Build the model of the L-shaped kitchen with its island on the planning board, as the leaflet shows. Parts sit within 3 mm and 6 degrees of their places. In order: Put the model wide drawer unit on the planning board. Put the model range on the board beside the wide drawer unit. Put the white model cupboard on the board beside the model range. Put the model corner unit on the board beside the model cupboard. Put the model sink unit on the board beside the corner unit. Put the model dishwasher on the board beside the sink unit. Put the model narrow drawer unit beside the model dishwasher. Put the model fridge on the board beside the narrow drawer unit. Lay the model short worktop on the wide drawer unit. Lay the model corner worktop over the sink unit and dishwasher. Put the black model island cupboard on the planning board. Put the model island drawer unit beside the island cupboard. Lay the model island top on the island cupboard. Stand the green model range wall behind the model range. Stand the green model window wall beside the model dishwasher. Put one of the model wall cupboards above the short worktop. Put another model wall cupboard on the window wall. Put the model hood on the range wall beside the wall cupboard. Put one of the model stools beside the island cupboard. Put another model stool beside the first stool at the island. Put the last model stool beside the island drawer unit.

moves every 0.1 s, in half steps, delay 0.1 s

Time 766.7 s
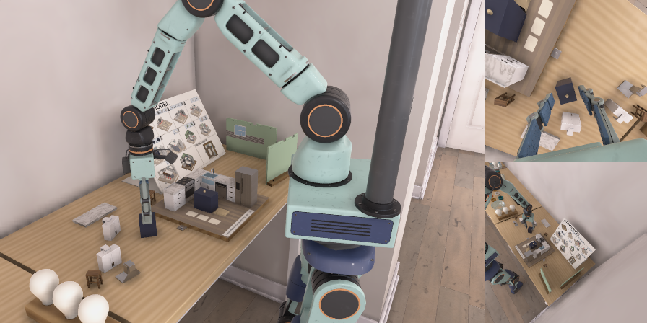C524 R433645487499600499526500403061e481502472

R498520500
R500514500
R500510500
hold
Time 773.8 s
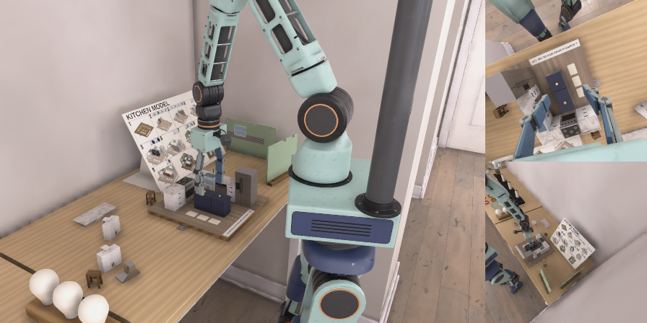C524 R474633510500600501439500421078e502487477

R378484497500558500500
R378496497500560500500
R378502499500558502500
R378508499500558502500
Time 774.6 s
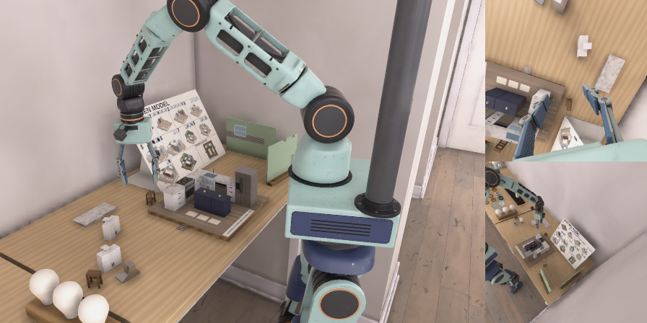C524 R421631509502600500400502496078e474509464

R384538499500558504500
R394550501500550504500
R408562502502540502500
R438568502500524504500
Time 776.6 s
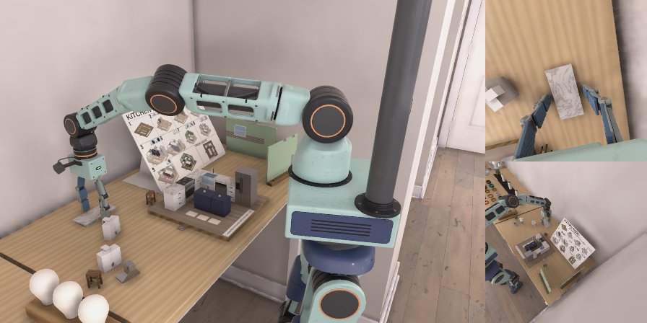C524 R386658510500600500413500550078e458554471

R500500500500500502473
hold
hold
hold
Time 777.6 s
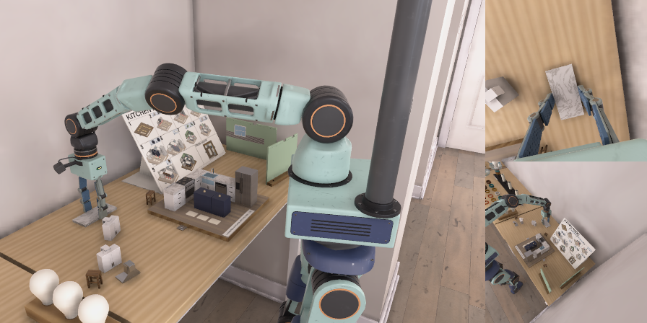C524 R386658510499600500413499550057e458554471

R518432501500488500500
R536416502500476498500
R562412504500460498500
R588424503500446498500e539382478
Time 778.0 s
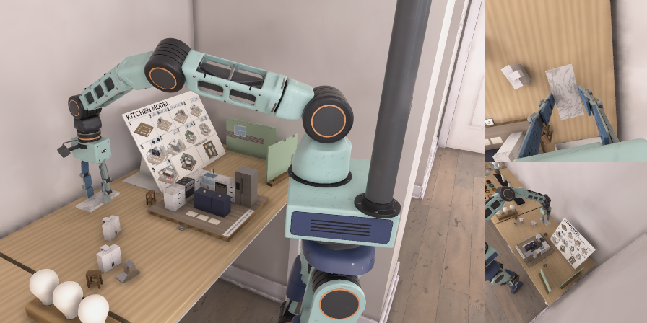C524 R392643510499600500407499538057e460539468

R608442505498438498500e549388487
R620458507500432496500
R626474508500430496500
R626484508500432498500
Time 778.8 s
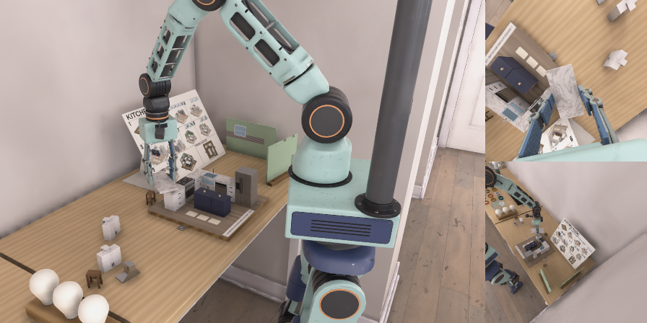C524 R443630512500600500418500443057e485498470

R620504507498442498500
R610506507498452498500
R596512506500468498500
R580516505500482498500
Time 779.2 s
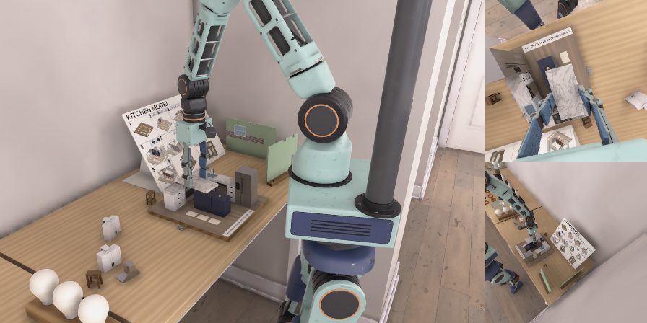C524 R469631514500600499447499415057e499488477

R550520503
R522524501
R506518500
hold
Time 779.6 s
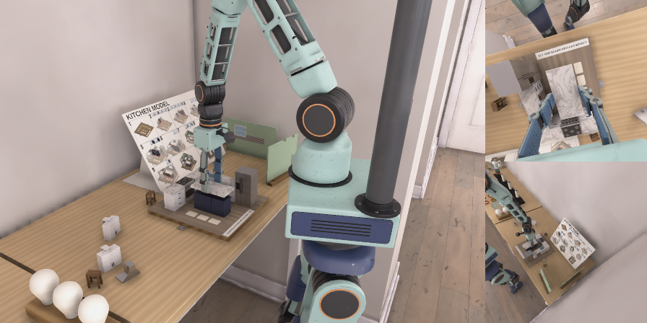C524 R478636514501600499451499413057e502488482

hold
R498508502502498502500
R496518502
R498518502
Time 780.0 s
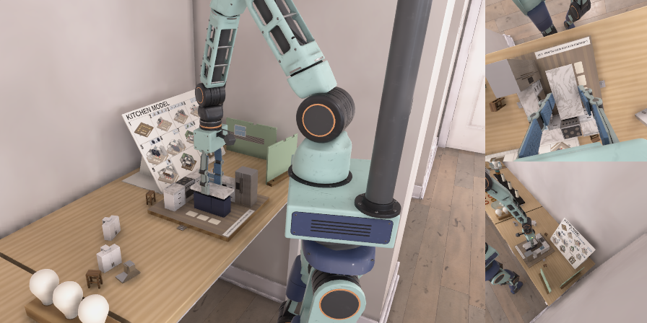C524 R478637514500600500452500412057e502489483

R498514502
R500510500
R500506500
R500504500
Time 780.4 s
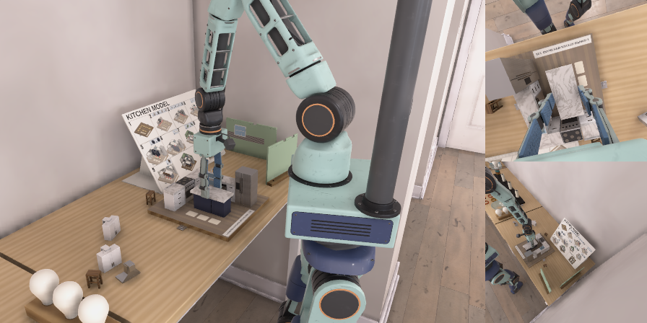C524 R477640515500600500452500412057e500491485

R500506500
hold
hold
R500500500500500500500
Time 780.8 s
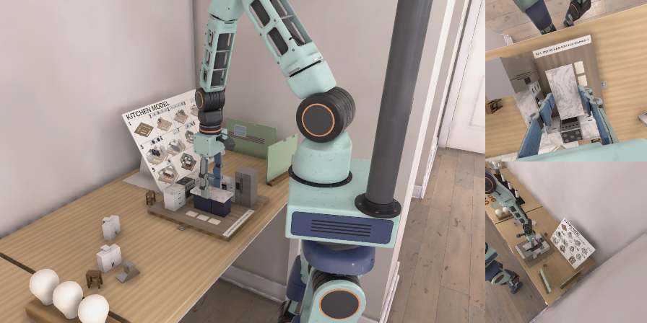C524 R477640515500600499452499412057e500491485

hold
hold
R500500500
R500500500500500500517
hold
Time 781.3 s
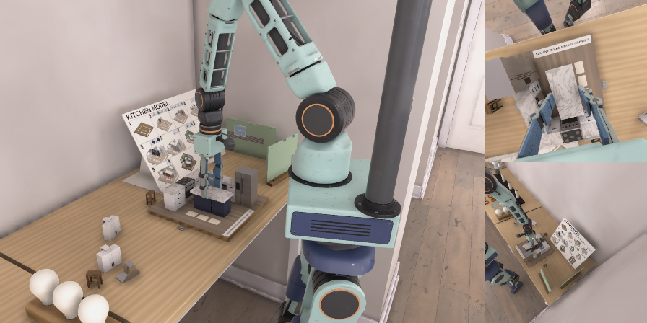C524 R477640515500600499452499412057e500491485

hold
hold
hold
hold
R502484500502498500500
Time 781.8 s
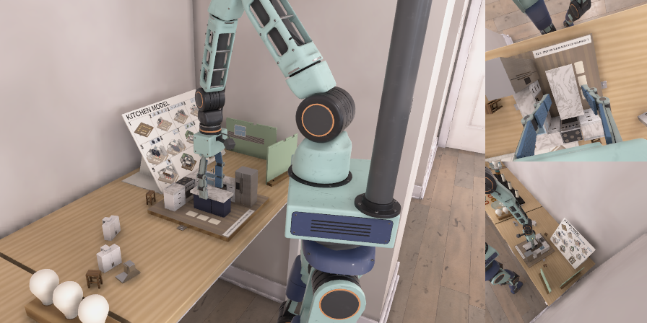C524 R477640515500600499452499412074e500491486

R506466504502496500500
R515444515502490500500
R526428532500480500500
R547428553500466500500
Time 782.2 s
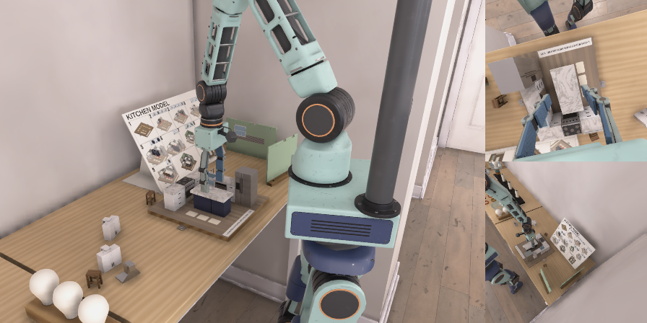C524 R479633516500600500455500411074e505486482

R564438572500452498500
R573454583500444498500
R577470587500442498500
R581482591502442498500
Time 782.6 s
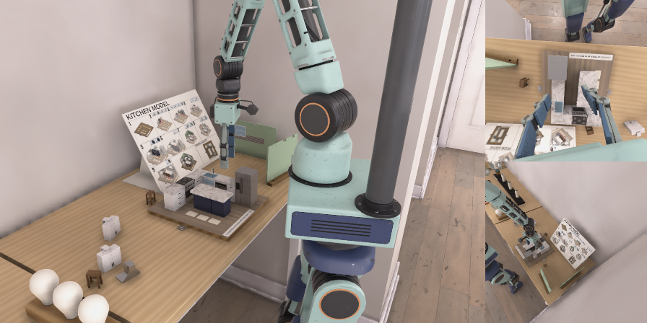C524 R492620530500600500487500401074e519480483

R581490591502442498500
R583496591502442498500
R583498591502442498500
R582500593502442498500
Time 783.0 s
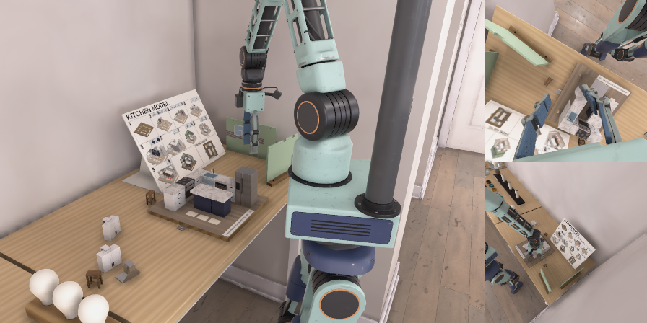C524 R509617550500600500530501405074e527482493

R579500589502444500500
R577500587502448500500
R571500581502458498500
R562502570502474498500
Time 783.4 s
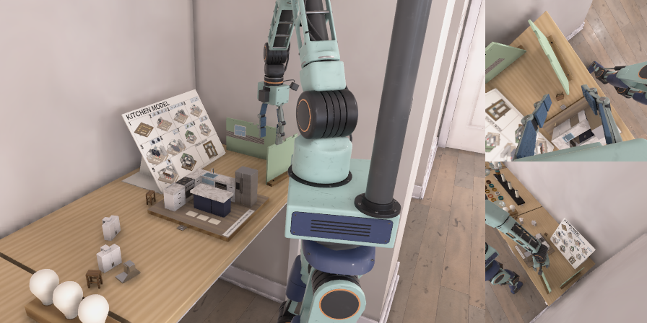C524 R527616569499600501567501425074e536487505

R552504559502486500500
R534508538502494500500
R515514519
R504510504
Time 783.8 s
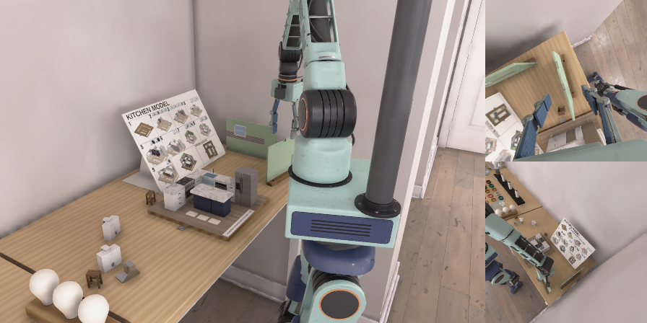C524 R539617582499600501576501435074e541492513

R500504500
hold
hold
R496508502498498500460
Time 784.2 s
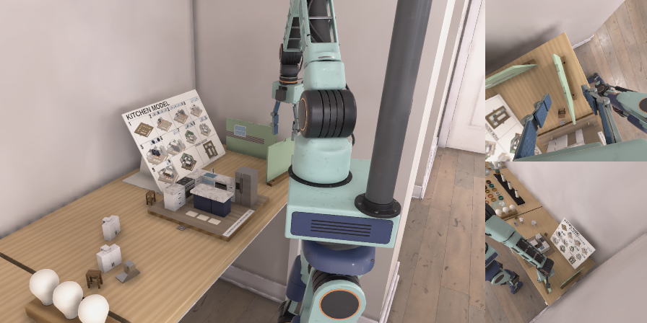C524 R539619583500600501576501435074e541493514

R494518502496498500460
R496532502498500500460
R498540502500500500460
R500536500
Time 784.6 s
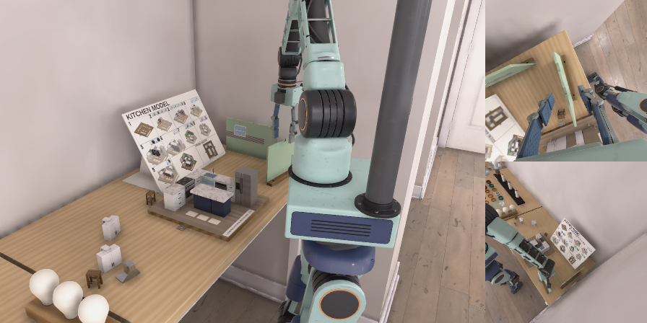C524 R538623583500600500577500436053e541495517

R500526500
R500516500
R500510500
hold
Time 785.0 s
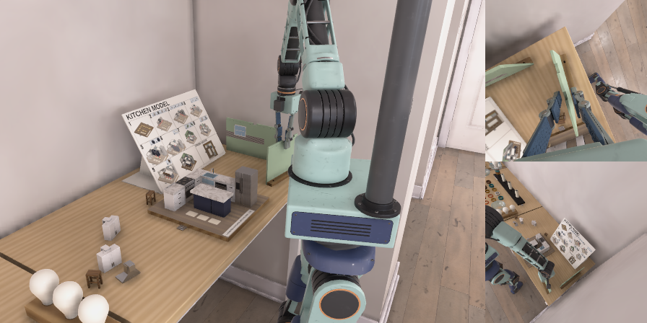C524 R538629583500600500577500436026e541498520

hold
hold
R500500500500500500474
hold
hold
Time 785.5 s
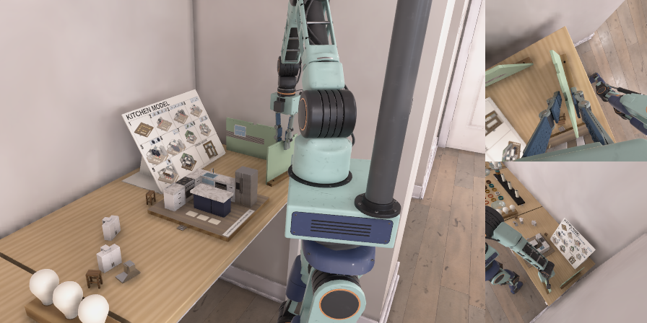C524 R538629583500600500577500436024e541498520

hold
hold
hold
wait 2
R500482500500502500500e491490489
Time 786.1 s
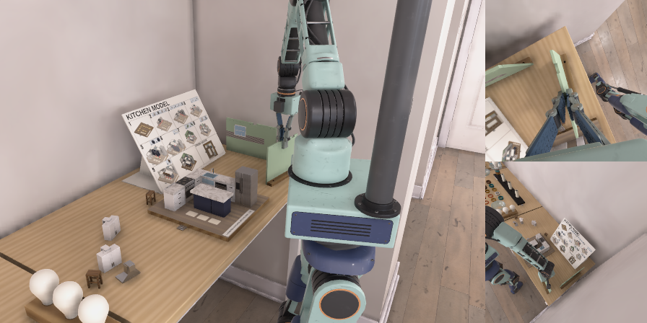C524 R538629583500600500577500436005e541498520

R498460498500506500500
R490436495500514500500
R486420493500526498500
R473412486500544500500
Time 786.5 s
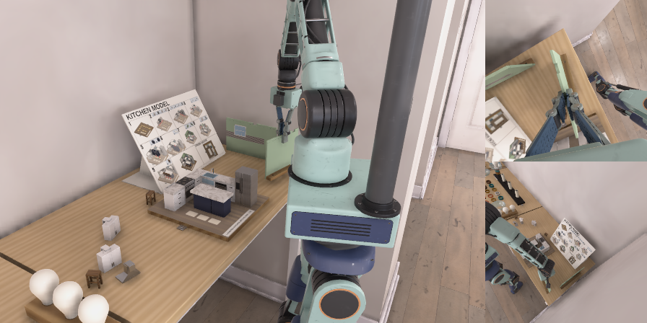C524 R537621583500600500573500432005e539494516

R461412480500562500500
R450424473498572500500
R442436470498576500500
R436450468500574500500
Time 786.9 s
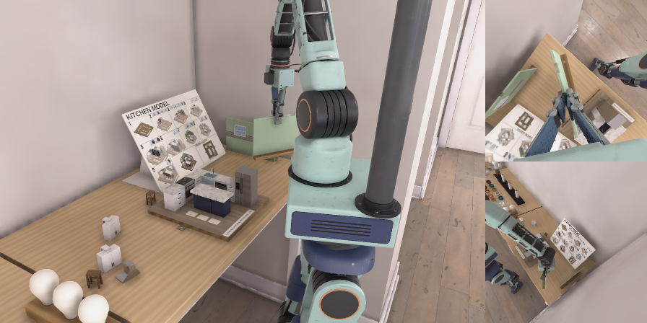C524 R529603578500600500538500408005e534486504

R430456466500576502500
R426466463500576502500
R424476463498576500500
R424484461498576500500
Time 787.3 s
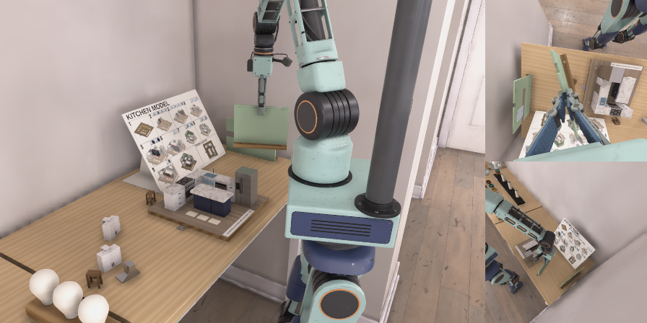C524 R514593571500600501482501402005e528482494

R420488461500578502500
R420492459500576502500
R420496459500578500500
R420498459500576500500
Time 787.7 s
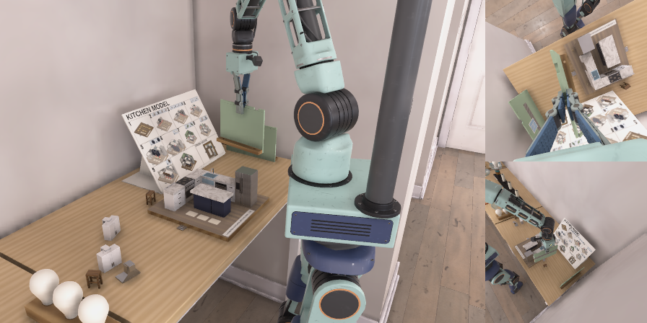C524 R497591563500600501431501427005e522481488

R418500459500576502500
R420500459500576502500
R422502461498576502500
R420502461498576502500
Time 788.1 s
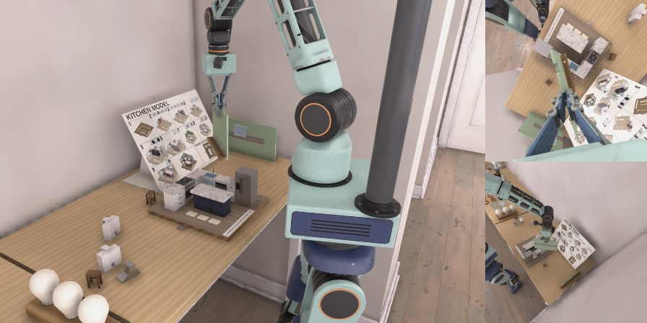C524 R480591554501600501403501476005e515482483

R418504459500574500500
R415506455500566500500
R411510452500558502500
R416518459500540502500
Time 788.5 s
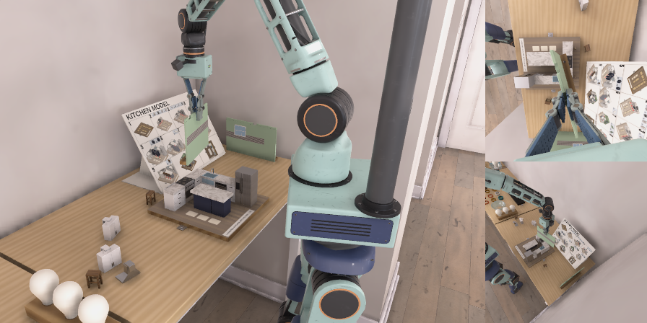C524 R462592545501600500405501530005e505485479

R430534466500520502500
R459566479500508502500
R486592493
R502598500
